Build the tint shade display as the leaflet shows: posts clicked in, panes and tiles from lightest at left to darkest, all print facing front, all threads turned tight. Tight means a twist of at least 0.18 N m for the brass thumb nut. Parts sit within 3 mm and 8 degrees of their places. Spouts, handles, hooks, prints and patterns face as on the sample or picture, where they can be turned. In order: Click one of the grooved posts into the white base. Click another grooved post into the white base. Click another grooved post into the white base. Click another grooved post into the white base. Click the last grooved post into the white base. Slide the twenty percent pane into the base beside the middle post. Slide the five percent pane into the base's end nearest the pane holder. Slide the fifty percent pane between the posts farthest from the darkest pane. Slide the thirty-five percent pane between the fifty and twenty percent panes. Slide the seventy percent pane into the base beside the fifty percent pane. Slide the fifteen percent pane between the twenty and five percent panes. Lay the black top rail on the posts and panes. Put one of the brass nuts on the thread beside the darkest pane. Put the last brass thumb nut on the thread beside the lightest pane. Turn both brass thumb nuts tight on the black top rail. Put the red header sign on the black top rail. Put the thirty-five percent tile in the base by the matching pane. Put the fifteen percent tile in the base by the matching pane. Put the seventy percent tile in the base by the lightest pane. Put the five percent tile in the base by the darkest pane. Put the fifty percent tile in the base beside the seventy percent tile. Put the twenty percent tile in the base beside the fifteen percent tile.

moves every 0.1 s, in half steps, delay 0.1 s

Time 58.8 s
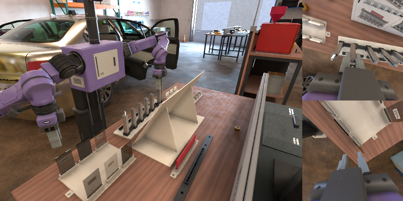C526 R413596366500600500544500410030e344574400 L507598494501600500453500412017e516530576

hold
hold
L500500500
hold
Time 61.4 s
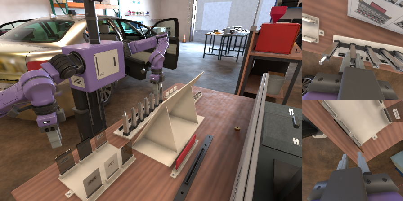C526 R413596366500600500544500410030e344574400 L506605492501600499453500412017e517532574

hold
R503502497500492500500 L498492500502500502523
R506504493500482500500e499492496 L498490500
R510506492500470500500e502488492 L498482502
R512508490500462500500e500484492 L498476502
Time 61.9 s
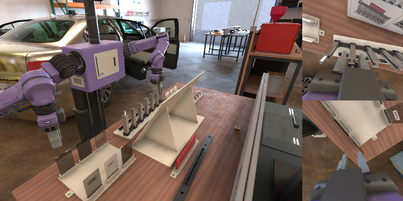C526 R414596365500600500547500412030e345574399 L506604492501600499453500412040e517532574

R514508491500456500500e504488491 L500450502e494482507
R515508489500456500500e506488491 L503426505e489472514
R513508488500456500500e508496491 L510416529500496502500e481472539
R513510488500458500500e510502492 L518422559500494500500e475480570
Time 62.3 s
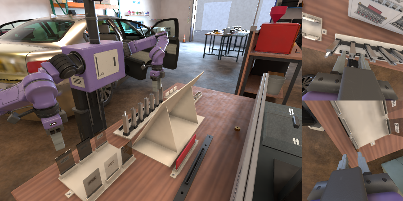C526 R416598364499600500566501425030e345571398 L506597492500600500453500412040e516529575

R512516492500464500500e509506496 L529448594502492500500e465504603
R511520494498472500500e506508499 L538472619502494500503e458526620
R509528498498482498500e502512502 L543490632502494500500e450542628
R505534497e501518506 L542498636502494500500e439554628
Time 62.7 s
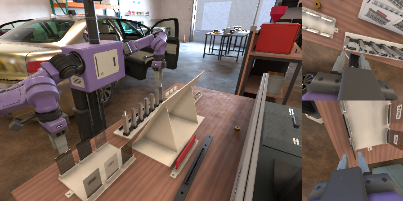C526 R418600362499600500580501441030e347571397 L510587505500600500456500410043e511528589

R502540498e500522510 L542502636502494500500
R500540498e502524511 L540502636502494500503
R500536500500500500500e502522511 L542502636502492500500
R500532500 L544502636502492500500
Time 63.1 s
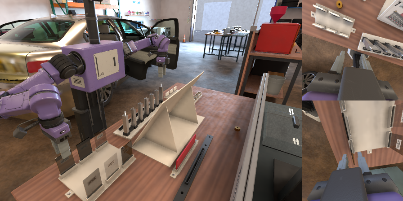C526 R419606361500600500583500444030e347575398 L517586527500600499459499409046e500538609

R500522500 L544504636502492500500
R500512500500500500470 L542506636502492500500
L542506636502492500500
R500498500 L542508636
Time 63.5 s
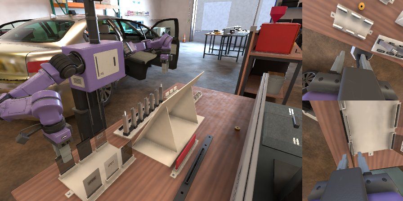C526 R419610361500600500583500444030e347577399 L524586549500600499463499407046e486550622

R500488500 L538508625502494500500
R500476500 L536508610502494500500
R500460500 L527508584
R500448500 L518506557
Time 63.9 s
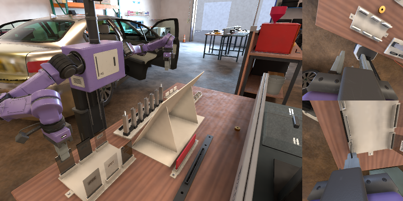C526 R419609362500600500583500444002e347576399 L530587570500600499467499406046e474559627

R500436500 L509504533
R500428500
R500420500
R500410500
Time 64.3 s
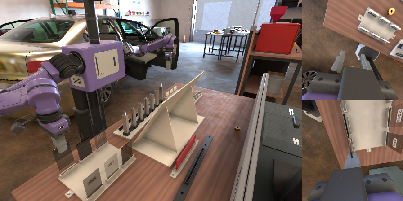C526 R419599362500600500583500444002e347570396 L532588577500600499468499405046e471561627

R503394505502498498500
R508382512502496498500
R527388537502496498500
R546408563504496499500
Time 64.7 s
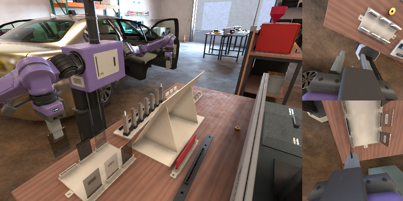C526 R419580363501600501583499445002e349558392 L532588577500600500468500405046e471561627

R565440588504496499500
R576468600
R583488608502496498500
R585496610
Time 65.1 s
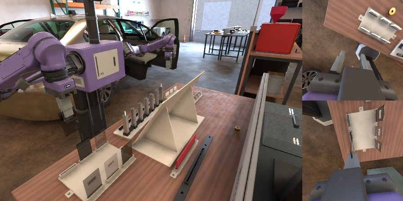C526 R428570374501600502584500446002e353552388 L532588577500600500468500405046e471561627

R584500612505496497500 L500500500
R582500614
R582500612505496497500
R582500612503496497500
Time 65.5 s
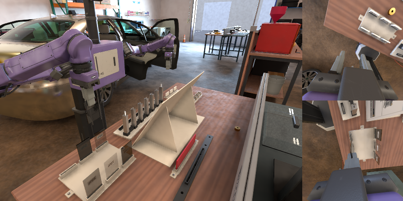C526 R441570393502600503585500448002e362544384 L532588577500600500468500405046e471561627

R585502610503496497500
R585502610503496497500
R585502610505496497500
R586504611505496497500
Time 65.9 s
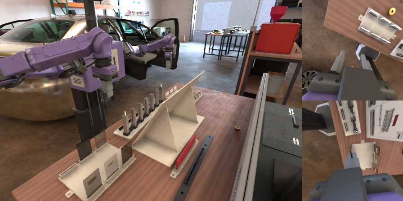C526 R455570411502600505587500450002e376534381 L532588577500600500468500405046e471561627

R586506611505496495500
R585510610e615458519
R583514610505498495500e617470525
R581516606505498497500
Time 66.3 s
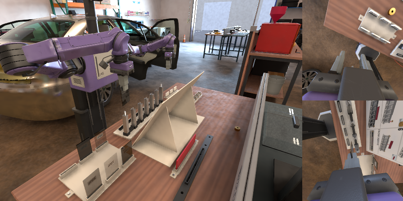C526 R468571430503600507588501452002e395524383 L532588577500600500468500405046e471561627

R575518596505496497500
R568518584
R552514564
R535510545
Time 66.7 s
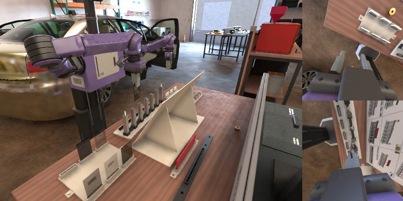C526 R480574447503600509589501453002e413520389 L532588577500600500468500405046e471561627

R520506523501500496500
hold
hold
R502500498
